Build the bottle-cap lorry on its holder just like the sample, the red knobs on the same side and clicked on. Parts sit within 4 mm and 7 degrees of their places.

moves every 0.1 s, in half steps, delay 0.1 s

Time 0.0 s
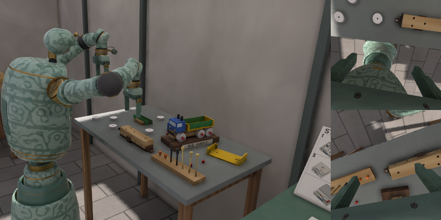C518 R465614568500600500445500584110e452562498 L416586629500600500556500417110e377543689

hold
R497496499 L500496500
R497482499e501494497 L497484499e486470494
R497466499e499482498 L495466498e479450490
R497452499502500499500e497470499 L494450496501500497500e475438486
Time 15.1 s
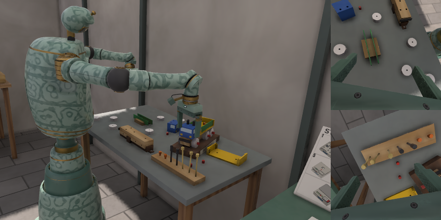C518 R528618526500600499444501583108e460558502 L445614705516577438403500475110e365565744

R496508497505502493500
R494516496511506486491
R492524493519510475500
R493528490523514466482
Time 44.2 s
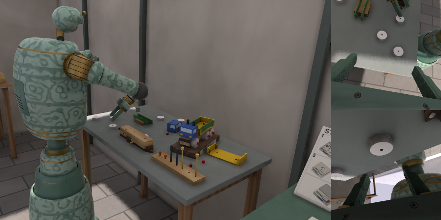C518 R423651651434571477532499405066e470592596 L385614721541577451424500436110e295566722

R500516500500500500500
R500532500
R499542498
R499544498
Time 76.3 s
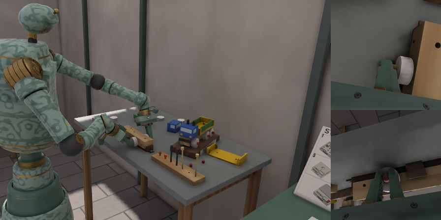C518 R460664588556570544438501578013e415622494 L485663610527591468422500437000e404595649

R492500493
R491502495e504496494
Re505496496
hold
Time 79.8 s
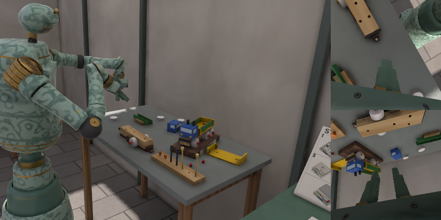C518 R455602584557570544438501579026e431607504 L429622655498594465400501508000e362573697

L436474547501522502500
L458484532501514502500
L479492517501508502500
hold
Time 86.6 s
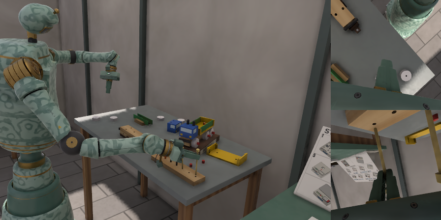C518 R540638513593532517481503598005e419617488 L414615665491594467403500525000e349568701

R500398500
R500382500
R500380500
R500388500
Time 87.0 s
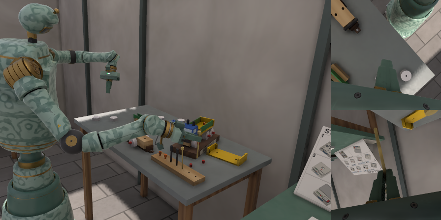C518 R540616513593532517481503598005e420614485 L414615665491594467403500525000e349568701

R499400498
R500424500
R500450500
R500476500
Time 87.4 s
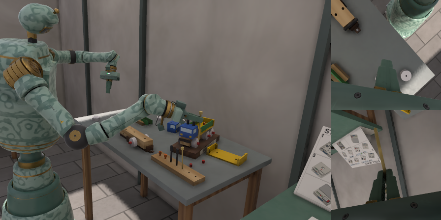C518 R540598513593532517482502598005e425609483 L414615665492594467403500525000e349568701

hold
hold
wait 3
B500502505
B501505515
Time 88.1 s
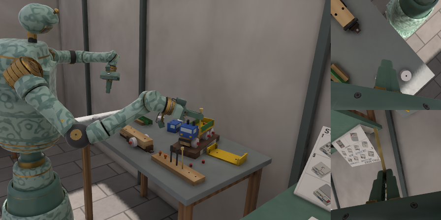C518 R540596513593531517482502598005e426608483 L414615665492594467403500525000e349568701

B503509526
B504513537
R499500503 B504517547
B504521556
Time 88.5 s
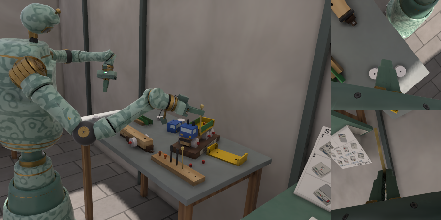C518 R543596530592532523475502597005e432608493 L407615674494594466402500519000e340568705

B505523563
B505526570
B505528576
B506529580
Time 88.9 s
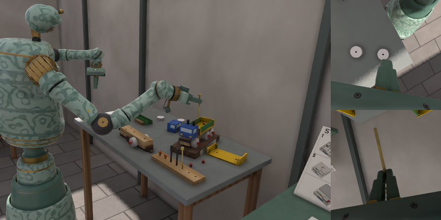C518 R545596577586532539458502591005e441608520 L385615693500594466400500501000e314568712

B506530583
B506531584
B506530582
B506529580
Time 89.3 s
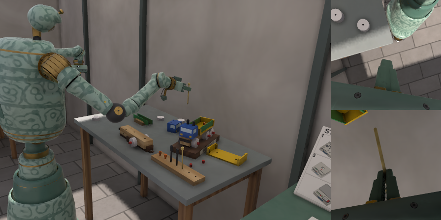C518 R534596637575532558438502578005e447608557 L352615713508594467403500477000e278568714

B505528576
B505526571
B505524564
B505521557
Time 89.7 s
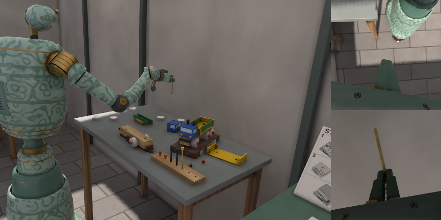C518 R511596690560532573422503563005e444608593 L317615724515594469410500456000e244568708

B504517548
B503513538
B502510527
B501506515
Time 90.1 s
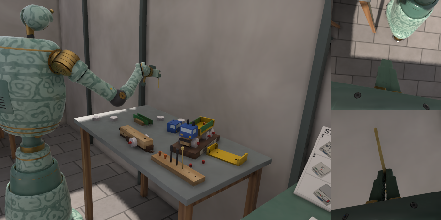C518 R491596721549532581414503551005e438608615 L293615726520594472417500444000e224568701

hold
hold
hold
hold
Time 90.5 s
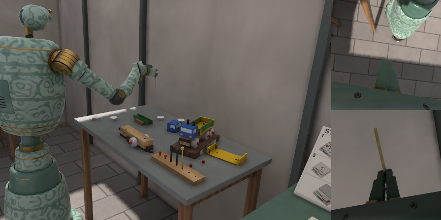C518 R486596726547532583413502549005e437608619 L289615726520594472419500442000e220568699

hold
R484512490496492502500
R466526477493482504500
R443544461489466505500
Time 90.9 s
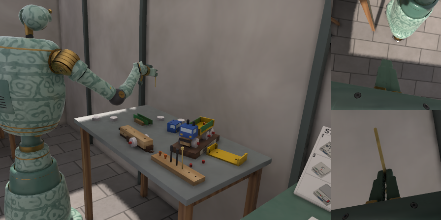C518 R485596725545532583412502547005e437608618 L289615726520594472419500442000e220568699

R423556453483454506500
R413564445478446506500
R409564442476440505500
R408564440475438503500
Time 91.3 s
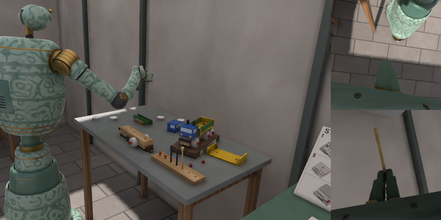C518 R471607716520543588402503520005e443607602 L289615726520594472419500442000e220568699

R410564439473438500500
R413564436474438497500e514484469
R413564436473438495500e507490479
R412564434474438493500
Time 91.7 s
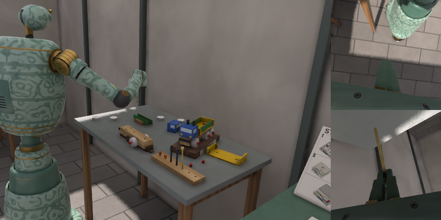C518 R453620703483559579403503478005e448602591 L289615726520594472419500442000e220568699

R415564432478438491500
R417564431479442490500
R424558437481450489500
R443544452487462491500
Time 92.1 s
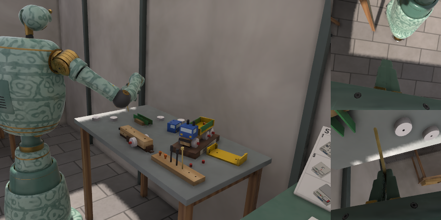C518 R436633689459572555420501439005e448601588 L289615726520594472419500442000e220568699

R462530468493476495500
R480516483496488497500
hold
R499502498
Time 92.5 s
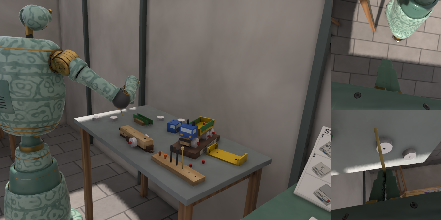C518 R428640682453578542433500425005e448602587 L289615726520594472419500442000e220568699

hold
hold
hold
R495502504505500506500
R489500510511500513500
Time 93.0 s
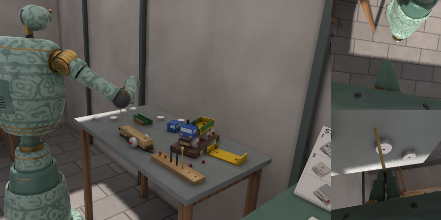C518 R428640682453578542434500425005e448602587 L289615726520594472419500442000e220568699

R481500516520500522500
R477498520527500527500
R473500522531500532500
R473500522532500533500
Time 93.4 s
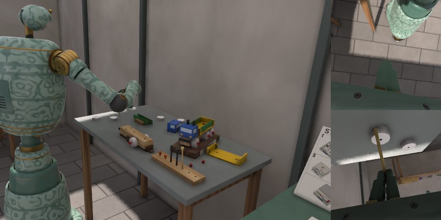C518 R423640686441562552434500425005e445606586 L289615726520594472419500442000e220568699

R477500520528500531500
R480498519524502526500
R486502512516502519500
R490508507511500513500
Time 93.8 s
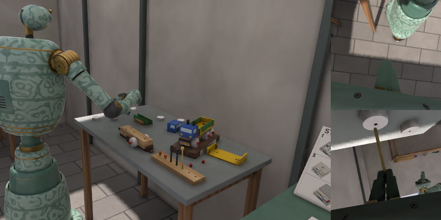C518 R418639690431538561434501425005e437615587 L289615726520594472419500442000e220568699

R495514503
R498516501
R499516498
R499518498
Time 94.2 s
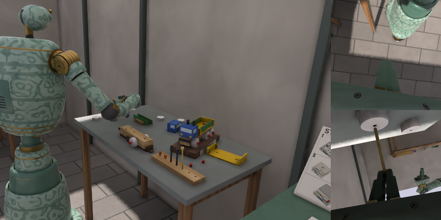C518 R417642690429533562434500425005e433618588 L289615726520594472419500442000e220568699

R499520498
R500520500
R500520500
R500518500
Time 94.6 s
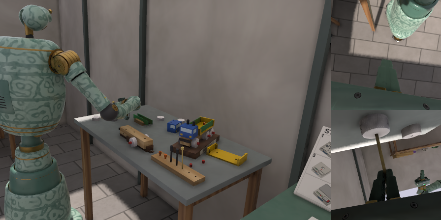C518 R417646690429533562434500425005e432620589 L289615726520594472419500442000e220568699

hold
hold
hold
R495502504494500492500
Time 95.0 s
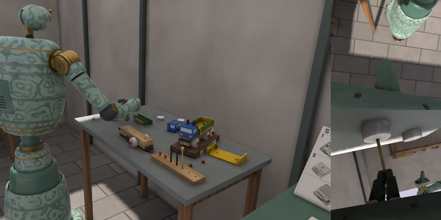C518 R417647690429533562434500425005e431620589 L289615726520594472419500442000e220568699

R487504511485500483500
R481504516479500475500
R480506519474500470500
R478510520471500468500
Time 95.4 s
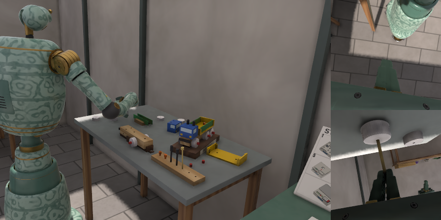C518 R415648693435549558434501425005e434618590 L289615726520594472419500442000e220568699

R478514518471500468500e517480543
R479516517470500466500e511482550
R481518516467500465500e507482559
R485520514467500465500
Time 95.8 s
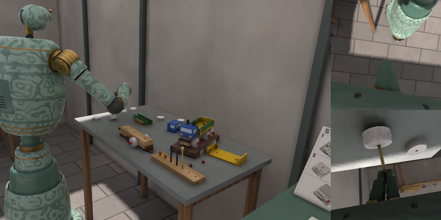C518 R411651697450574544434501425005e438613599 L289615726520594472419500442000e220568699

R486524513466500463500
R487526511465500461500
R489526510465500460500
R487524511465500460500
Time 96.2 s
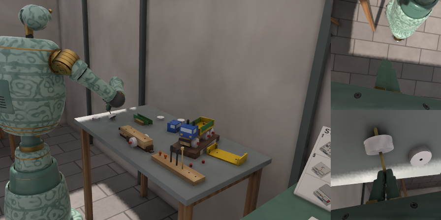C518 R408656699473593524434500425005e438609614 L289615726520594472419500442000e220568699

R487520511465500461500
R487520511466500463500
R487520509466500463500
R488522508466500463500
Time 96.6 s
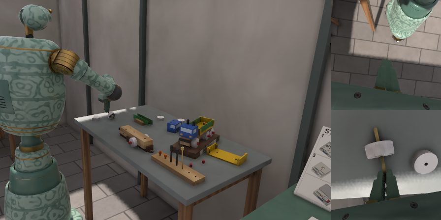C518 R406660702500600500434500425005e431605631 L289615726520594472419500442000e220568699

R490522507468500462500
R493516504465500461500
R501504497465500461500
R519472480475510472500
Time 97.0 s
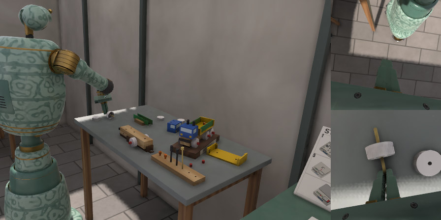C518 R405663703527593476434500425005e416601648 L289615726520594472419500442000e220568699

R537446457488522486500
R562450432496540495500e592462470
R578470413496554500500
R581480407496564502500
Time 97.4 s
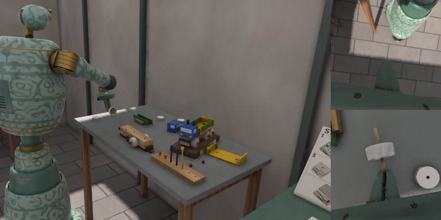C518 R414654693531588463420503440005e420595649 L289615726520594472419500442000e220568699

R579482408497568504500
R578482408497568504500
R575484412499568503500
R574484415499568503500
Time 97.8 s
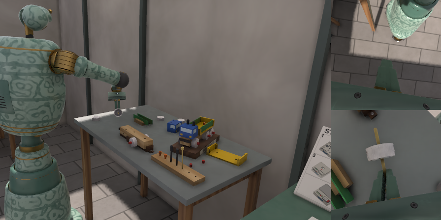C518 R431650675510588453402502482005e440587635 L289615726520594472419500442000e220568699

R575486416499568503500e556480406
R575488416501566502500e547484401
R575492416501566502500
R577494417500566500500
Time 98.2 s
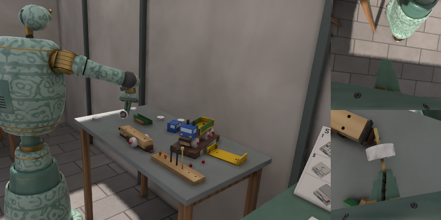C518 R447647658487588454404502530005e452583616 L289615726520594472419500442000e220568699

R580498418498564501500
R577506422500558500500
R570512430500550500500
R554512447500536500500
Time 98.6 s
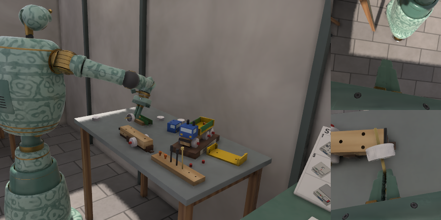C518 R463647641469588464427502568005e458578597 L289615726520594472419500442000e220568699

R536510464500522500500
R516508483
hold
hold
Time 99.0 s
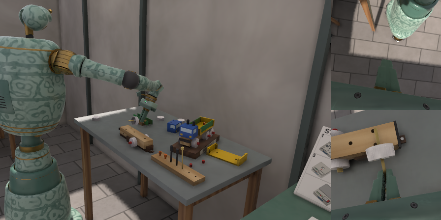C518 R469649635464588469437501578005e458577591 L289615726520594472419500442000e220568699

R500500500
R503502501
R511506508500502500500
R520514514502502499500
R528530522507502492500
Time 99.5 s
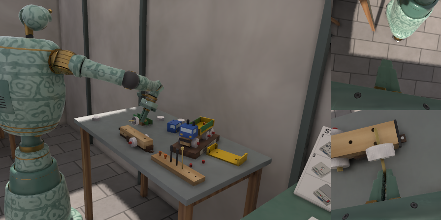C518 R470649635464588469437501578005e458578592 L289615726520594472419500442000e220568699

R530546521510502484500
R520550514514500480500
R510546506515500481500
R502536499510500488500
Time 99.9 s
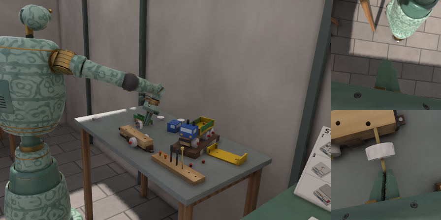C518 R475657639471592475438502578005e457582595 L289615726520594472419500442000e220568699

R498528496504500494500
hold
hold
R499502498
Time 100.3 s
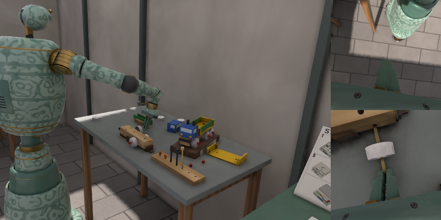C518 R476663639476595479438502578005e457583593 L289615726520594472419500442000e220568699

R499502498
hold
hold
R496500497
R493500495
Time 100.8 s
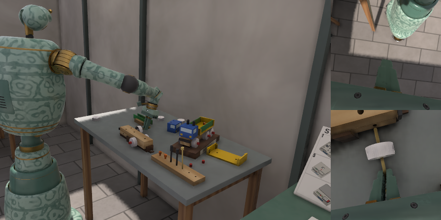C518 R475663639477595479438502578005e457583593 L289615726520594472419500442000e220568699

R492502493501500502500
R492502493
R492502493
R490500494
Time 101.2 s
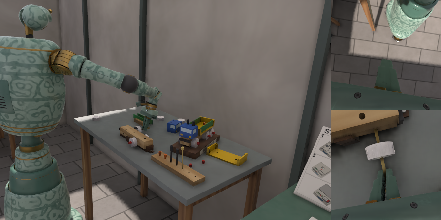C518 R474663638476595479438501578005e457582591 L289615726520594472419500442000e220568699

R493500495
hold
R499502498
hold
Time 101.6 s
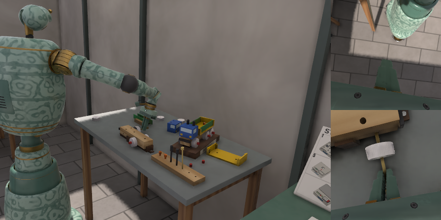C518 R473663637476595479438501578005e457582589 L289615726520594472419500442000e220568699

hold
R488500490
R478500482
R471500477
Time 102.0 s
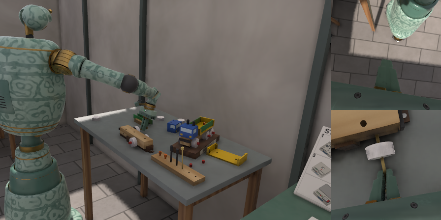C518 R471663636476595479438502578005e457582589 L289615726520594472419500442000e220568699

R472502478
R472502480
R475502481
R485500487
